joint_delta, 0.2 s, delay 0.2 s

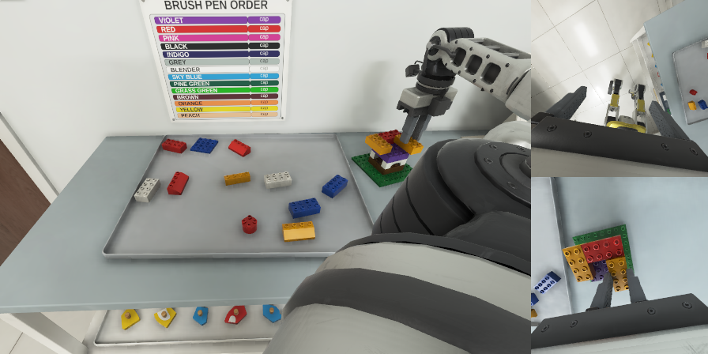R joints 98 113 -94 65 -94 92 -14, 134 -730 102, 0 0 -100, -55 -83 0, 25. L joints 153 31 -121 92 -40 97 -130, 374 153 388, 0 0 -100, 0 -100 0, 110. Torso joints 343. Base. Head -53 41. Camera 91 -68 445, 46 -61 -65, -80 -60 0

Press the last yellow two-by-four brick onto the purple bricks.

R502499477497509480499497 L499499500499500500500500 E500500
